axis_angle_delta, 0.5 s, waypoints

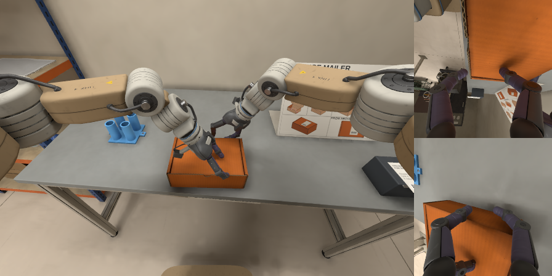R 564 -52 853, 21 42 -88, 7 -91 -42, 39, tips 0 -29 146, 0 27 147. L 414 -50 879, 1 -56 -83, 99 12 -7, 60, tips 0 39 146, 0 -37 146. Base. Head 0 45. Camera 111 0 1299, 71 0 -71, 0 -100 0

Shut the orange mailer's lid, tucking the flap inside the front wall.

right position: 0.1 -0.3 0.6; rotation: -0.01 0.37 -0.93 0.8; thumb: 0.0 0.0 0.0; index: 0.0 0.1 0.0
left position: -0.1 0.0 0.3; rotation: 0.05 0.93 0.37 1.2; gripper: 5.8; thumb: 0.0 -0.5 0.1; index: 0.0 0.3 0.0
base: 0.0 0.0 0.0
